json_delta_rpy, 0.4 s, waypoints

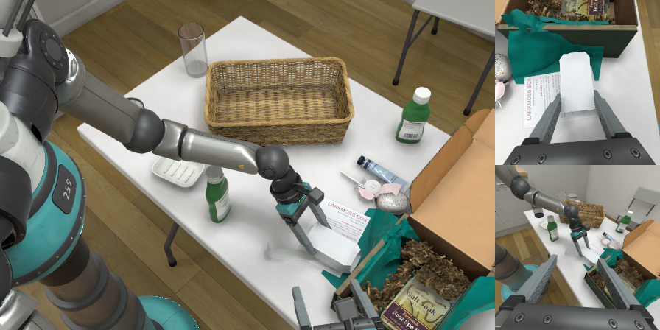R 453 -106 286, -7 83 -55, 100 8 -1, 80. L 486 117 37, 43 -33 -84, -61 -79 0, 56. Camera 352 -402 1029, -1 59 -80, 100 -4 -4

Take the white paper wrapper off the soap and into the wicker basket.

{"right": {"position": {"x": -0.1, "y": 0.0, "z": 0.1}}, "left": {"position": {"x": -4.4, "y": -0.1, "z": 70.6}, "rotation": {"roll": -0.2, "pitch": -0.3, "yaw": -1.5}, "grip": 0.57}}
